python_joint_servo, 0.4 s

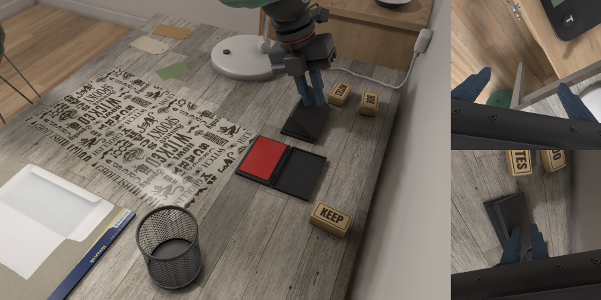R joints -40 131 19 93 96 -54 -15, 842 -613 67, 27 -29 -92, 65 -65 40, 16. L joints 96 14 -85 71 93 -98 57, 912 -57 137, 0 0 -100, 0 -100 0, 110. Torso joints 436. Camera 509 -1088 510, 20 65 -73, 95 -31 -1
right.servo_j([-0.702, 2.279, 0.323, 1.626, 1.674, -0.943, -0.257])
right.gripper.move(0.016)
left.servo_j([1.673, 0.249, -1.482, 1.235, 1.621, -1.705, 0.994])
left.gripper.move(0.110)
torso.move(0.436)

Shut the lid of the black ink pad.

right.servo_j([-0.805, 2.239, 0.425, 1.529, 1.944, -1.071, -0.473])
left.servo_j([1.674, 0.250, -1.482, 1.237, 1.621, -1.705, 0.995])
